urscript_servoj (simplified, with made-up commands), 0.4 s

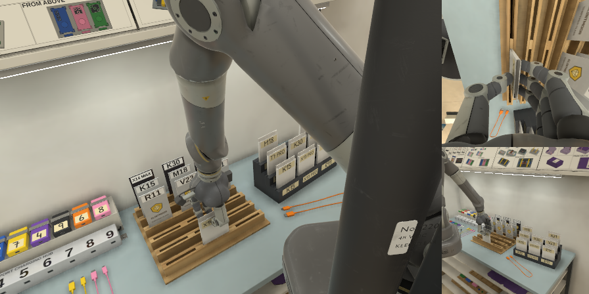R joints -83 36 -40 127 46 27 -35, 388 326 134, 15 8 -99, 87 47 17, 6, tips 0 -16 176, 30 14 178, 0 13 178, -30 13 178. Torso joints 822. Camera -204 263 735, 85 2 -53, -5 -99 -11
servoj([-1.4402, 0.6240, -0.7061, 2.2167, 0.8072, 0.4788, -0.6109])
rq_move(244)
set_thumb([0.000, -0.016, 0.176])
set_index([0.030, 0.014, 0.178])
set_middle([0.000, 0.013, 0.178])
set_ring([-0.030, 0.013, 0.178])
set_torso([0.822])

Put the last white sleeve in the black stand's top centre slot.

rq_move(255)
set_thumb([0.000, -0.007, 0.172])
set_index([0.030, 0.009, 0.176])
set_middle([0.000, 0.007, 0.176])
set_ring([-0.030, 0.008, 0.177])
